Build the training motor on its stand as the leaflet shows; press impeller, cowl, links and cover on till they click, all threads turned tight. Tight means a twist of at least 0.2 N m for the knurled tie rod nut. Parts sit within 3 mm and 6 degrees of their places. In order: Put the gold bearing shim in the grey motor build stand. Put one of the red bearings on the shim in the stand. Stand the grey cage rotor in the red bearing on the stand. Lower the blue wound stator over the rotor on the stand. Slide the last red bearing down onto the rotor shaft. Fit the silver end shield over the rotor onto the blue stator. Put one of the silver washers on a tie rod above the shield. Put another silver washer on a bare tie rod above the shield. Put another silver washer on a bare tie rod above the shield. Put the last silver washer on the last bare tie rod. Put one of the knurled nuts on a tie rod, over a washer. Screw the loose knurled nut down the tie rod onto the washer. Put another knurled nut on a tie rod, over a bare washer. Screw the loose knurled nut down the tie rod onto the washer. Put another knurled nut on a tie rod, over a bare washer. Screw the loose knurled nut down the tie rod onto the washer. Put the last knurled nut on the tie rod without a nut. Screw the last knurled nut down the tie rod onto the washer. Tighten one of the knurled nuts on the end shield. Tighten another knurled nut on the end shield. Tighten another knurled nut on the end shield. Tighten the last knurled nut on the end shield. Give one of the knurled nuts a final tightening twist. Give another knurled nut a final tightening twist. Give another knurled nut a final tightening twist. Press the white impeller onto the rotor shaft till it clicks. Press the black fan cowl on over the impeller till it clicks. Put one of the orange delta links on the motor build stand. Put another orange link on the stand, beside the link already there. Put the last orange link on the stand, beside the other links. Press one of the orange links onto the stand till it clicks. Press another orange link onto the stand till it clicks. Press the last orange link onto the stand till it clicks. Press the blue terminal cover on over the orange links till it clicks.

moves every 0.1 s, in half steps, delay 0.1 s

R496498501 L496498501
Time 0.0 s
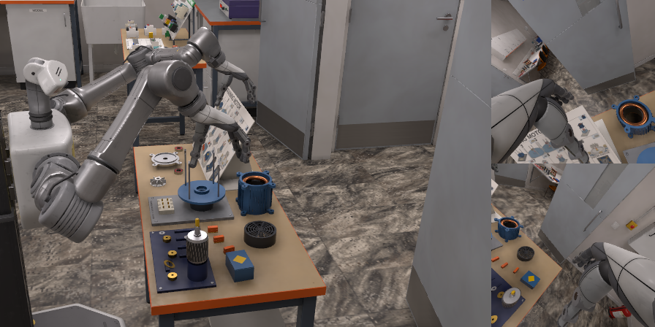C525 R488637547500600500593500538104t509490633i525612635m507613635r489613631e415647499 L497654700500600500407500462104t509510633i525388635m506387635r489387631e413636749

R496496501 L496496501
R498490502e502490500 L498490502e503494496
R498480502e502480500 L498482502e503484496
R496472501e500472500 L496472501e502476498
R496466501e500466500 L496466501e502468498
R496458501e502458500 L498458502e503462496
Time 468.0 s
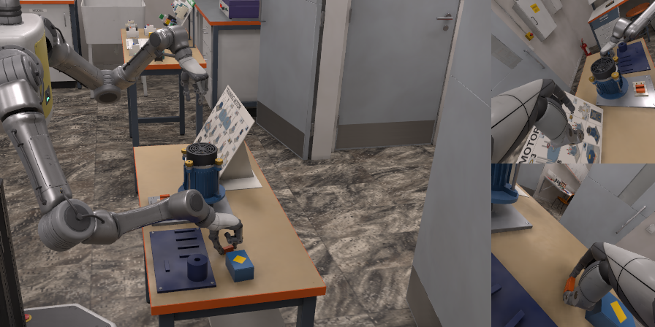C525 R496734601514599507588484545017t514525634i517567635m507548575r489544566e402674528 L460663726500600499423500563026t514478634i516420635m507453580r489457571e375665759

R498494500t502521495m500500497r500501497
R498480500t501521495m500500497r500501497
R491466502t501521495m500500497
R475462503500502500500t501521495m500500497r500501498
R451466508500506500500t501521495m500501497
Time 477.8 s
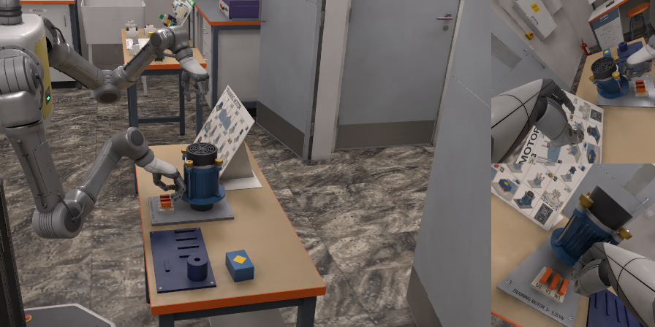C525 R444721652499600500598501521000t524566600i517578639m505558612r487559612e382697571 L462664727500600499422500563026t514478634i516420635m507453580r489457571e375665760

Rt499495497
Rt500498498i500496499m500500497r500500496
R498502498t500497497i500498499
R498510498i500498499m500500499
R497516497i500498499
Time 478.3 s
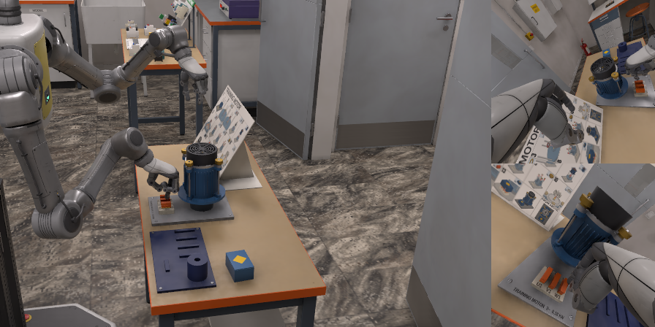C525 R443721652500600500598500521000t523549588i518554635m507547581r489544572e381697571 L460663727500600499423501563026t514478634i516420635m507453580r489457571e375665760

R495514497
R496512499
R498514500i500502501
R498518498i500502501e504498493
R497524495
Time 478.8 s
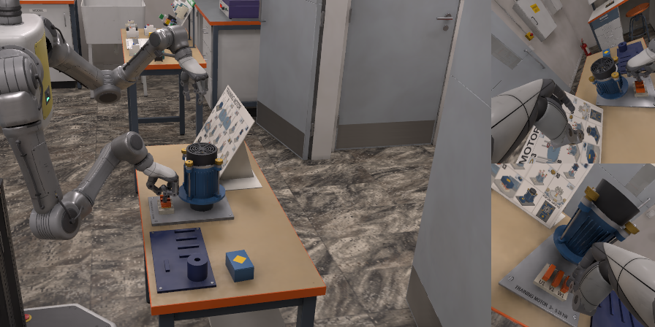C525 R443724652500600500598500521000t522547587i519548633m507547580r489544572e380697570 L460663727500600499423501563026t514478634i516420635m507453580r489457571e375665760

R497530493i499504501
R496534491
R494536489t500501500i498508503
R495536487i498510503
R495538485i498511504
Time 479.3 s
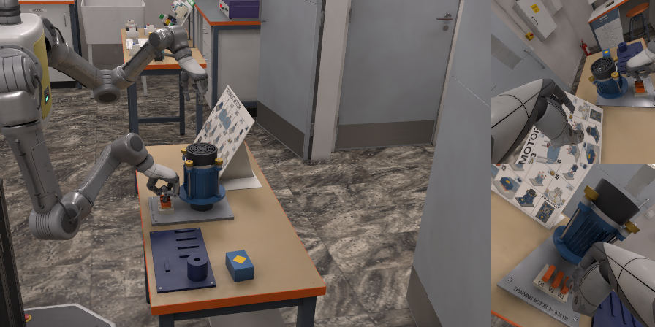C525 R443724652501600502598498521000t522546587i520546632m507547580r489544572e381697569 L460663727500600499423501563026t514478634i516420635m507453580r489457571e375665759

R496538483
R496534483i498512504
R494524489
R493512492i498510503
R493502496496500501500i497512504
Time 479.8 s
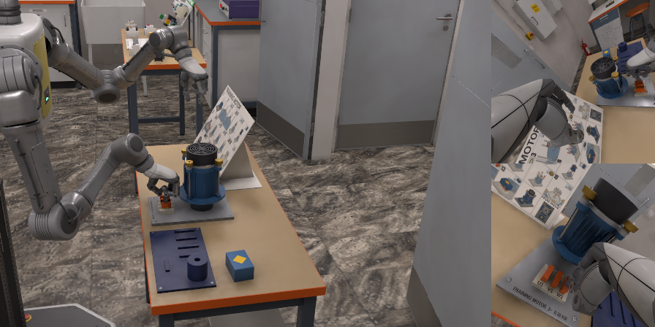C525 R444724652501600502598499521000t522547587i520547633m507547580r489544572e381697568 L460663727500600499423501563026t514478634i516420635m507453580r489457571e375665759

R495492497i497512503
R497488497i498511503
R498490500i499504501
Ri501495499
Ri501492498
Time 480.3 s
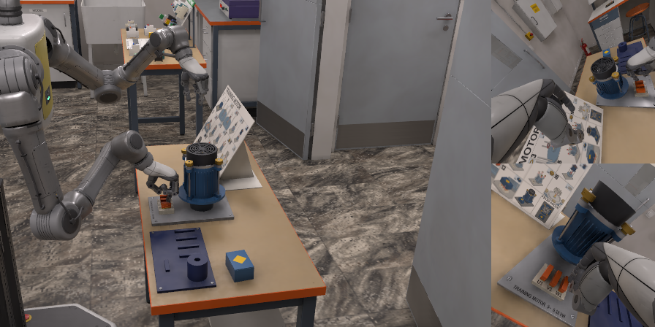C525 R443722651500600500598500521000t523548587i517560636m507547580r489544572e381697570 L461663727500600499423500563026t514478634i516420635m507453580r489457571e375665759

Ri501493498
R498498498
R498498502i500499500
R497500514e516498510
R495500525e530494511
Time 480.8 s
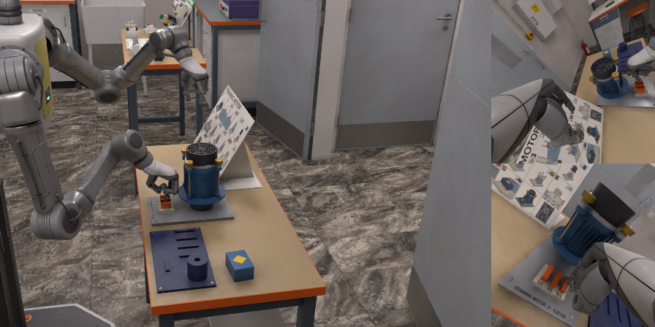C525 R443722652500600500598500521000t523548587i519552634m507547580r489544572e381697570 L460663727500600499423500563026t514478634i516420635m507453580r489457571e375665760

R494500527e532494513
R495502522e524494511
R498506510
R498510502
R498516498
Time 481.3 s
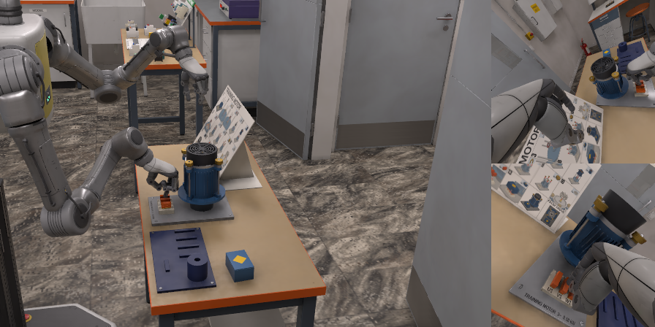C525 R442723658500600500598500521000t523548587i519552635m507547580r489544572e386696573 L461663727500600499423500563026t514478634i516420635m507453580r489457571e375665760

R497520495
R497526495
R497530493
R496534491i499503501
R494538489i499505502
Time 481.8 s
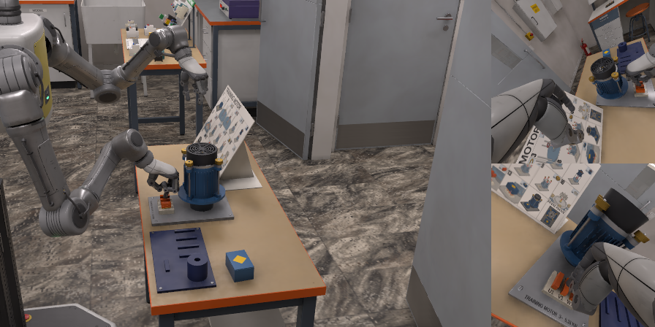C525 R443724658502600501598498521000t523548587i519548633m507547580r489544572e386696573 L460663727500600499423501563026t514478634i516420635m507453580r489457571e375664759

R495538487
R493538484i499506502
R494538482
R494534482i499505502
R493524486i499506502
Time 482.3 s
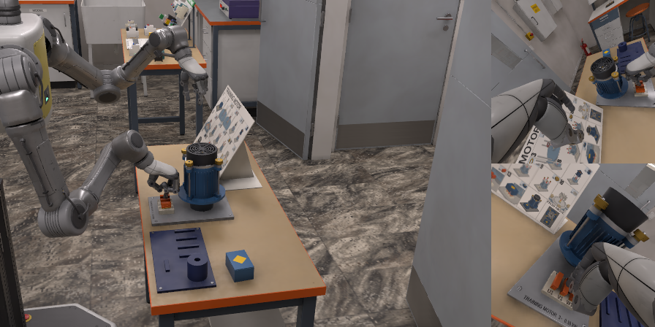C525 R443724658502600503598498522000t522547587i519548633m507547580r489544572e386696571 L460663727500600499423501563026t514478634i516420635m507453580r489457571e375665759

R491512492i499506502
R493502494i498508503
R495494497i498506502
R497490497i498506502
R496490499i500501500
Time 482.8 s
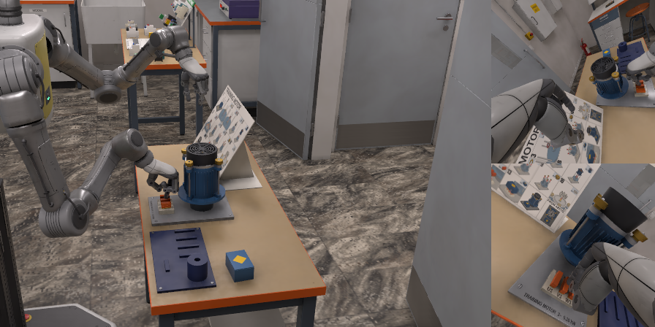C525 R442723657500600501598500521000t523548587i518554635m507547580r489544572e385696572 L461663727500600499423500563026t514478634i516420635m507453580r489457571e375665759

Ri500497499
R498496500
hold
Ri500501500
R498500502
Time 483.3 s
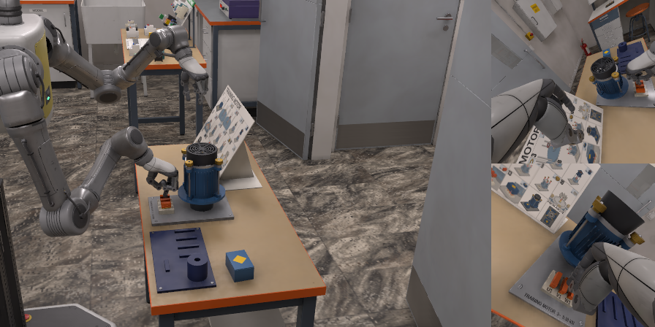C525 R442722658500600500598500521000t523548587i519551634m507547580r489544572e386696573 L460663727500600499423501563026t514478634i516420635m507453580r489457571e375665760

R495500513e512498511
R493500523i500502501e512498521
R495500525
R493502521
R496508509500498500500
